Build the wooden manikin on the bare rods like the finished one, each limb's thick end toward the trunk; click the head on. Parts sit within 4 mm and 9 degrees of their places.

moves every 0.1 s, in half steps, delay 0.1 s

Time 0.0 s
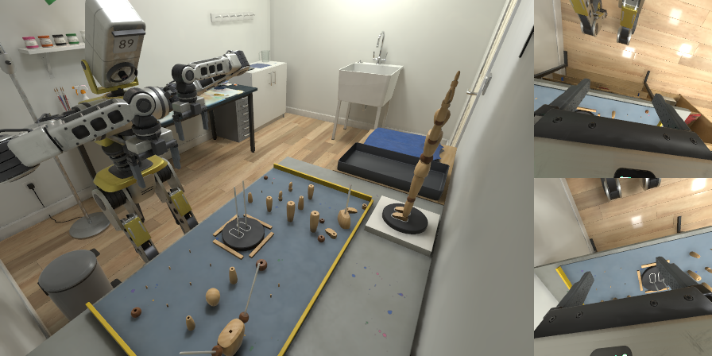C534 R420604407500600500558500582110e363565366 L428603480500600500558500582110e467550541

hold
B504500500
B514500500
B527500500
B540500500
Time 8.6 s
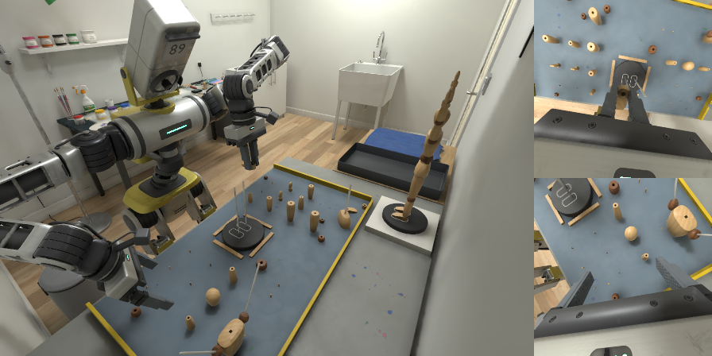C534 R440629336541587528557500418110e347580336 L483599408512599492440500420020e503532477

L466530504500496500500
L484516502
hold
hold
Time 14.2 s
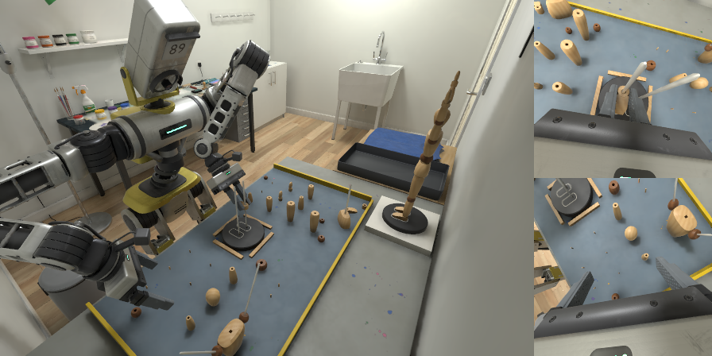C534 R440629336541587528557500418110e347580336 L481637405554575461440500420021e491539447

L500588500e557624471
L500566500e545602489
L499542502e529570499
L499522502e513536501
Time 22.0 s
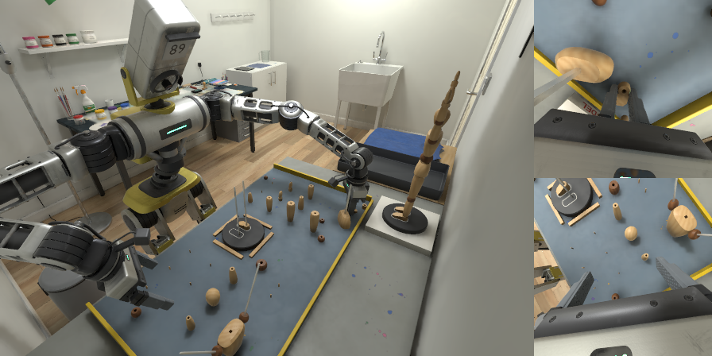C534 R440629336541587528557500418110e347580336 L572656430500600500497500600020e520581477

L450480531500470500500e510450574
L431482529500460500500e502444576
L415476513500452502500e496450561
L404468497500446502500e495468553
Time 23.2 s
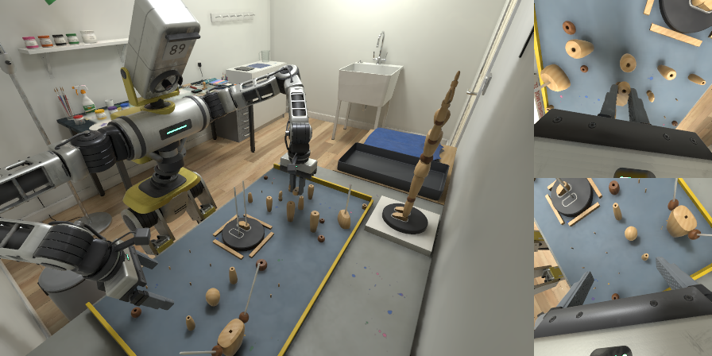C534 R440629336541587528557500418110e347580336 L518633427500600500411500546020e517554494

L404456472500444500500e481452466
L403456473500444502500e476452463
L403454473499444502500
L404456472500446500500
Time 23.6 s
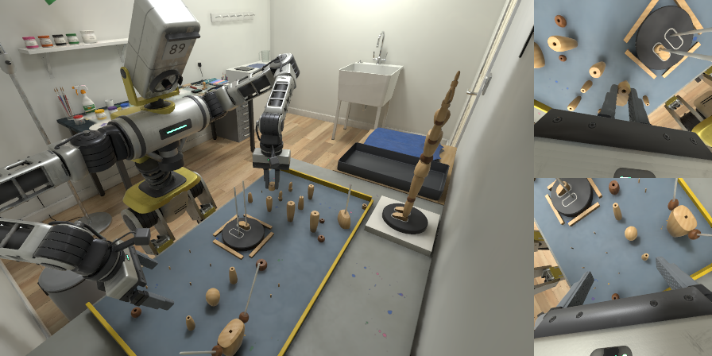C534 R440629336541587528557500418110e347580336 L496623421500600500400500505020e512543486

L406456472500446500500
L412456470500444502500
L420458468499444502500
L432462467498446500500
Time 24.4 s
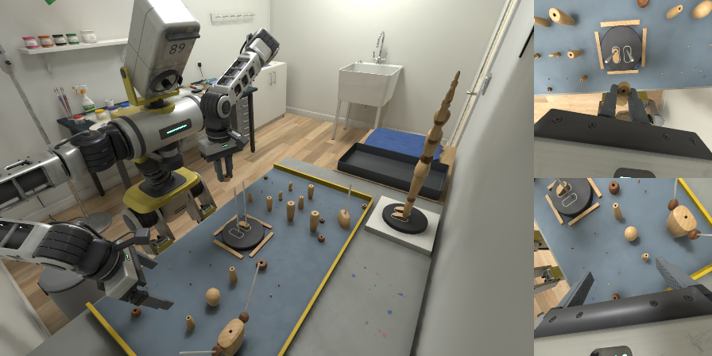C534 R440629336541587528557500418110e347580336 L467606407500600500428500430020e494526468

L522494472500472500500
L520498483498484500500
hold
hold
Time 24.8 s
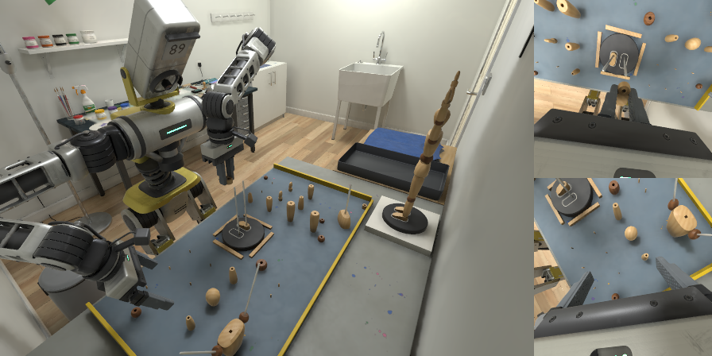C534 R440629336541587528557500418110e347580336 L470605401500600500442499418020e493527466

hold
hold
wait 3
L502500500
L505500497502500500500
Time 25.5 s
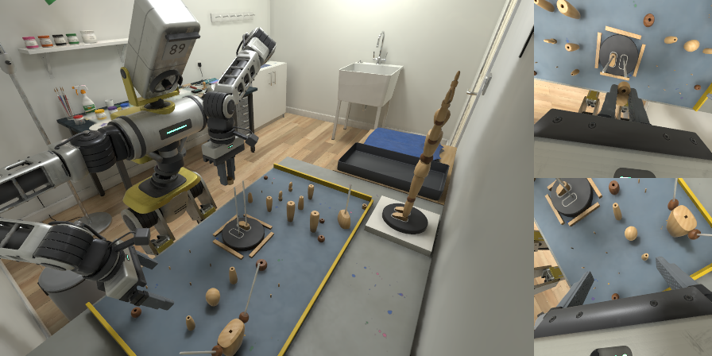C534 R440629336541587528557500418110e347580336 L470605401500600500442499418020e493527466

L509502494
L509502494
L509502496500502500500
L509502496
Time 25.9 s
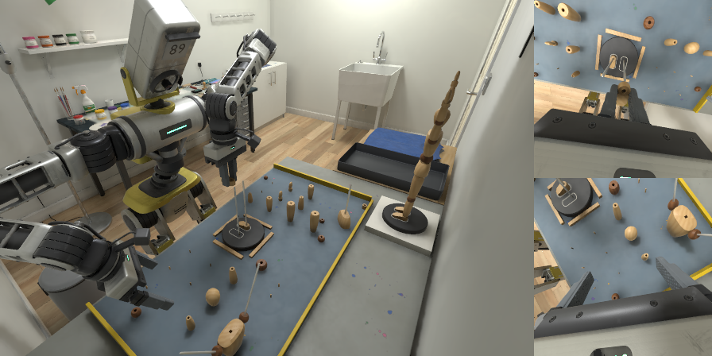C534 R440629336541587528557500418110e347580336 L472605400500600501442500419020e494528465

L507504494
L505506495500500502500
L503508497
L502510500
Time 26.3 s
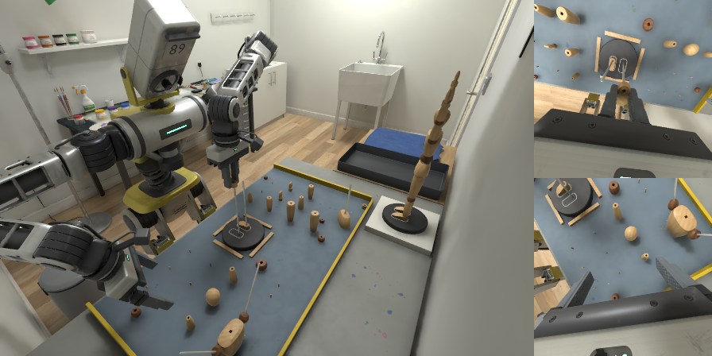C534 R440629336541587528557500418110e347580336 L473607399499600501442500419020e494529464

L500510500
L500510500
L500510500
L500510500
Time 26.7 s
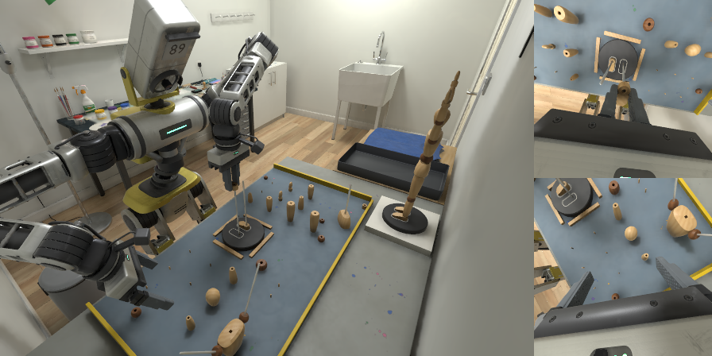C534 R440629336541587528557500418110e347580336 L474609399499600501441500419020e495529463

L500508500
hold
hold
hold
L500514500500500500509
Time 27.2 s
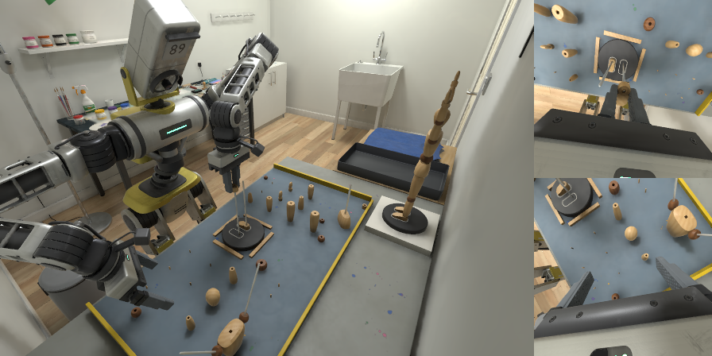C534 R440629336541587528557500418110e347580336 L474610399499600501441500419020e495530463

L500526500500500498500
L500522500494500491500
L500510500487502483500
L500502500482502476509
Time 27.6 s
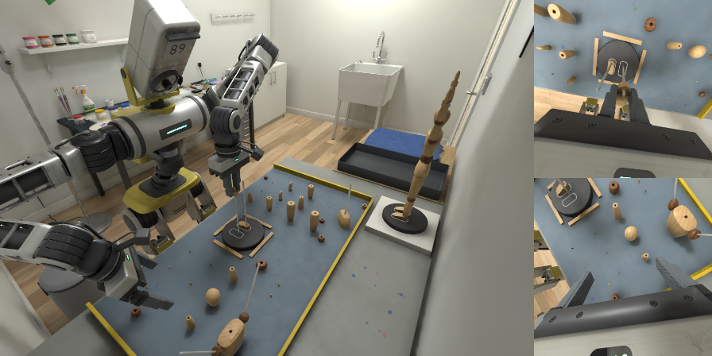C534 R440629336541587528557500418110e347580336 L474614399503600497441500419021e493528463

L501500498481500472500
L501500498479498472500
L501500498478500470500
L501500498478500470500
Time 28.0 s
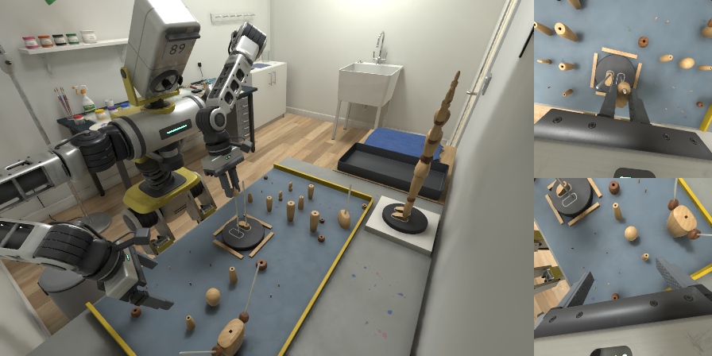C534 R440629336541587528557500418110e347580336 L474614399524595482441500419021e481520463

L501500498481500472500e430470491
L503500497481500472500e441482486
L503500497481500472500e451492483
L501500498481500474500e464500480
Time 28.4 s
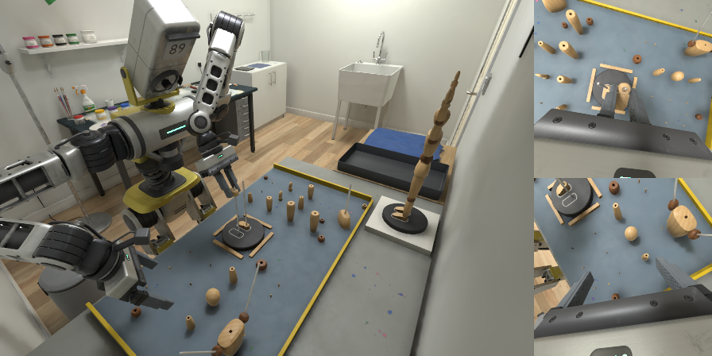C534 R440629336541587528557500418110e347580336 L474614399545583468441500419021e467515461

L501500498482500478500e480504478
L501500498485500483500e491506480
L500498498491500490500e499508486
L500500498497500495500
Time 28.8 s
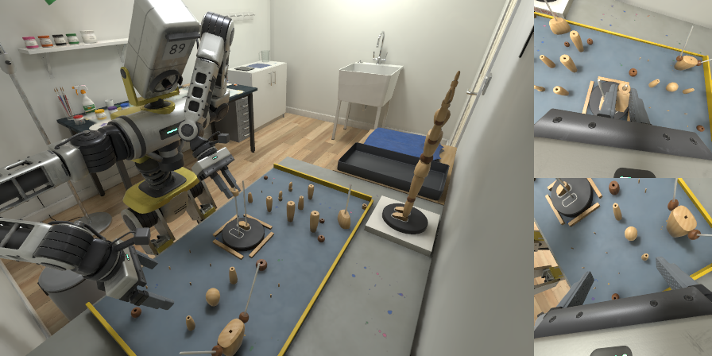C534 R440628336541587528557500418110e347580336 L475614398557571458441500419021e464516456

hold
L500500500503500505500e520504505
L498500500507500511500e536506512
hold
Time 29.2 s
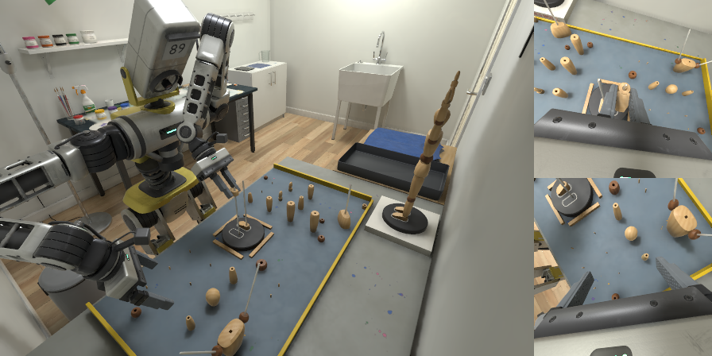C534 R440629336541587528557500418110e347580336 L475614398556572459441500419021e468517457

L500500500
hold
hold
L500518500500500502508e518516483
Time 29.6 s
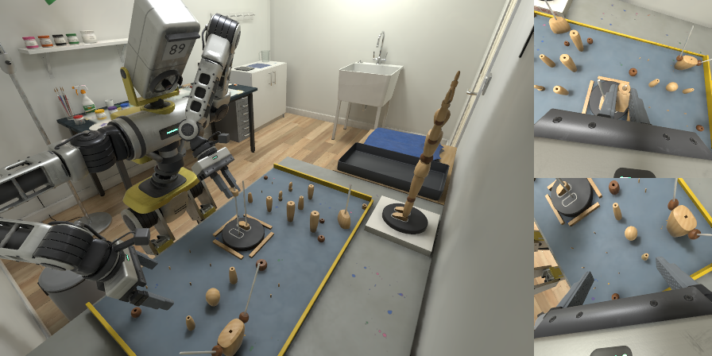C534 R440629336541587528557500418110e347580336 L475614398555574460441500419021e469517458

L500540500e535534467
L500564500502500500500e551560446
L500582500e563584437
L500592500e567602436
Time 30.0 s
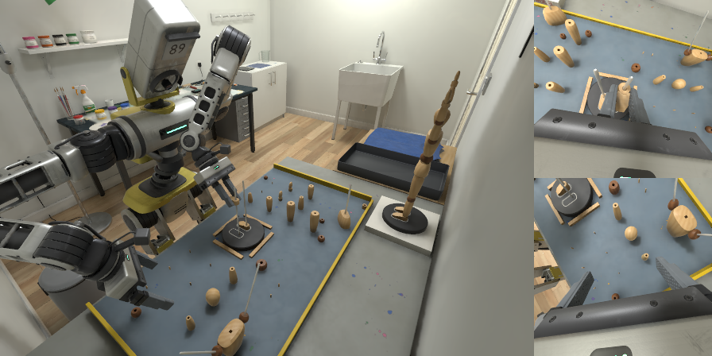C534 R440629336541587528557500418110e347580336 L475627398554574461441500419021e479529447

L500594500e563614445
L500590500e558620459
L500584500e551618473
L498564500e538596486
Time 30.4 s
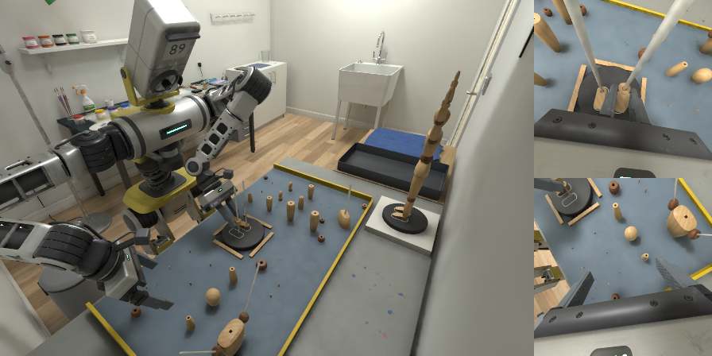C534 R440628336541587528557500418110e347580336 L475647398554574461441500419021e492555438

L498542500e526566498
L500522500e513534501
hold
hold
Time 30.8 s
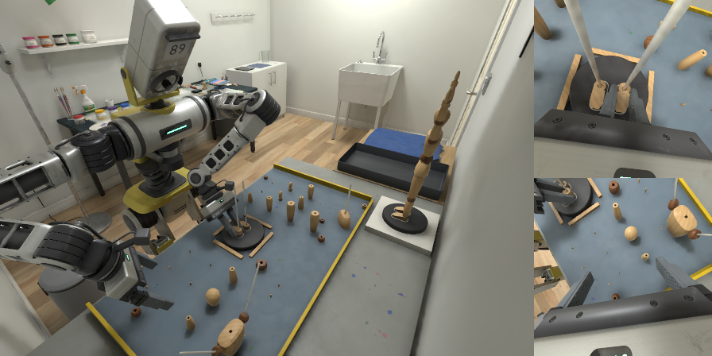C534 R440629336541587528557500418110e347580336 L475653398554574460441500419021e495564437

hold
L498500500500500500510
L498500500500500500508
hold
hold
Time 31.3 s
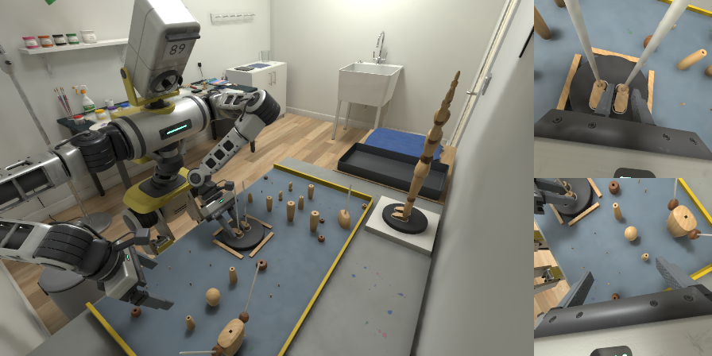C534 R440629336541587528557500418110e347580336 L475653398554574460441500419031e495564437

hold
hold
hold
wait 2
L493488506e512506507
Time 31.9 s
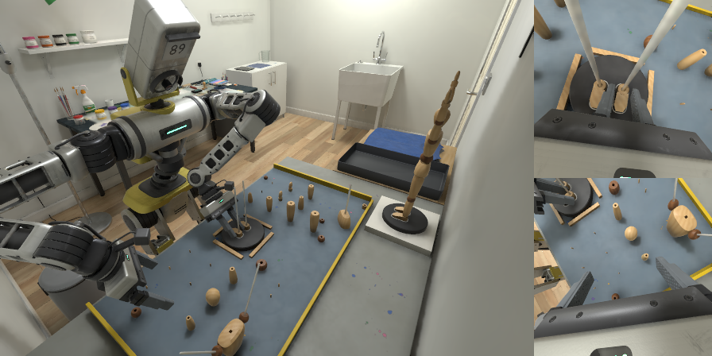C534 R440629336541587528557500418110e347580336 L475653398554574461441500419029e495564437

L485476516e517512512
L483464531500494502500
L489460546501488504500
L512472559502480508500
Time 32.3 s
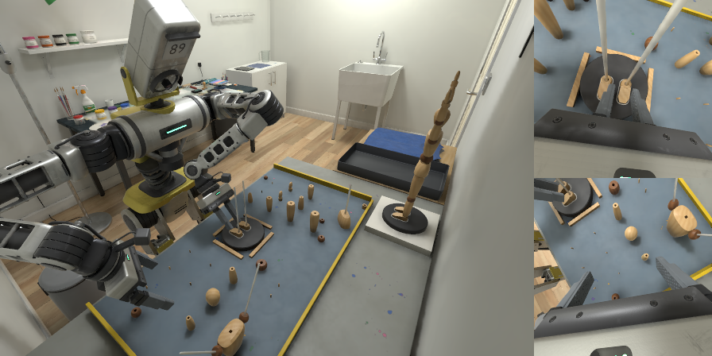C534 R440629336541587528557500418110e347580336 L472646405555575463445500417029e499563440

L538490569503472512509
L550498570505468511500
L550498570505468511500e543488566
L551494566505468511500e541482574
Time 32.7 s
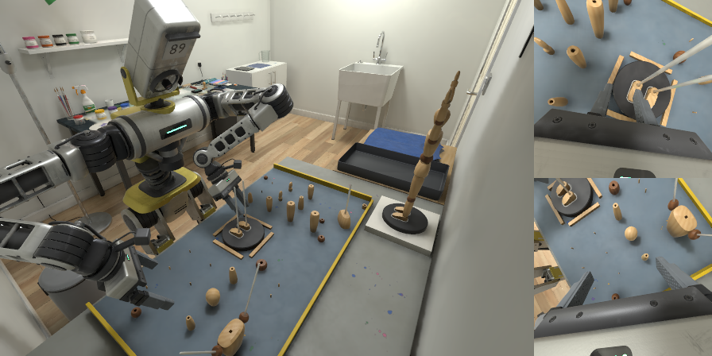C534 R440629336541587528557500418110e347580336 L480644418555580476462498408038e506563449

L552492561505470511500e539484581
L550490552505472511500e532484581
L545486538504476509500
L535486524503482505500
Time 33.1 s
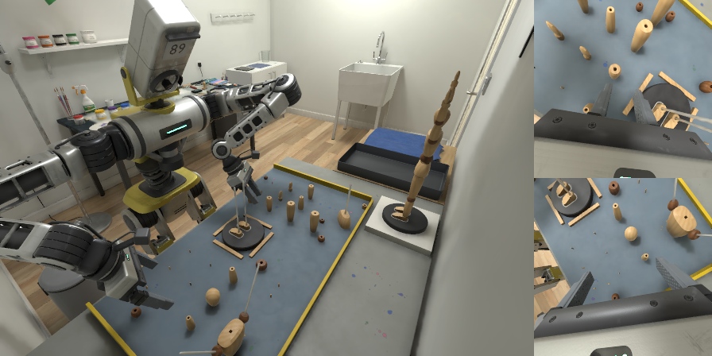C534 R440628336541587528557500418110e347580336 L492642431551586492485499401038e516558470

L524490513501488504500
L512494505
hold
L500500500502500500500
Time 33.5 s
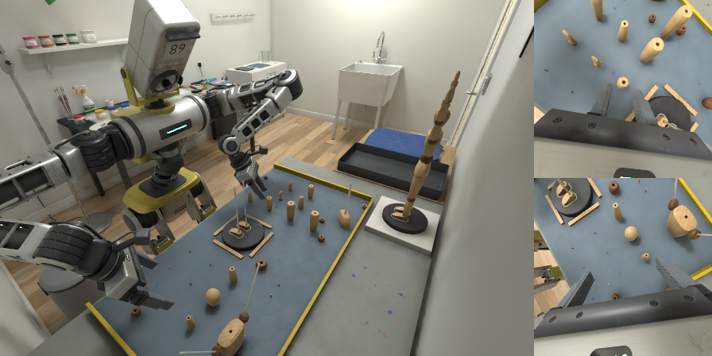C534 R440629336541587528557500418110e347580336 L495640433550587494490499400038e517557476

hold
hold
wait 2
L506510500
L515522501
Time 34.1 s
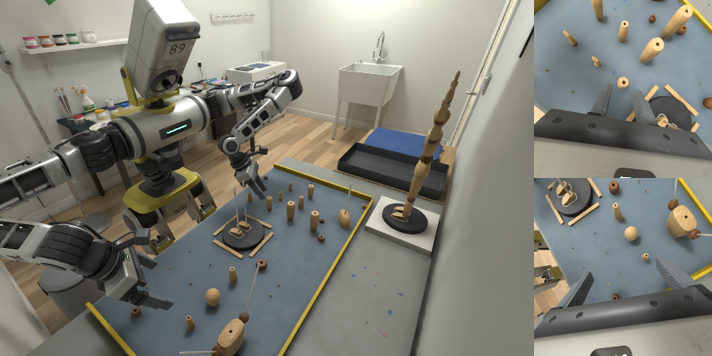C534 R440629336541587528557500418110e347580336 L495641433550587495490500400038e517558475

L520532499
L522538499e510532508
L520532497e511536512
L514522499e509530512
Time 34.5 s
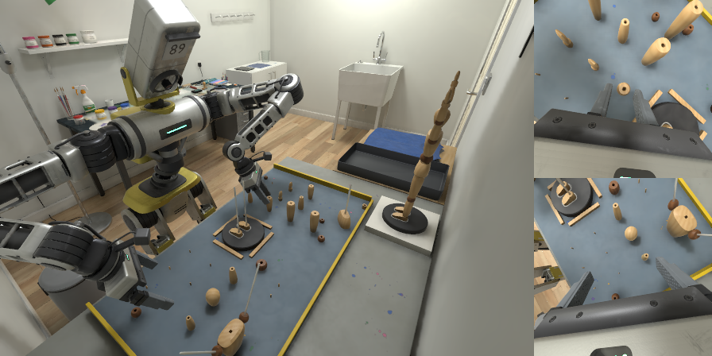C534 R440629336541587528557500418110e347580336 L500648433550587495491500400038e519564477

L506510500e503516505
hold
hold
L500500500500500500462
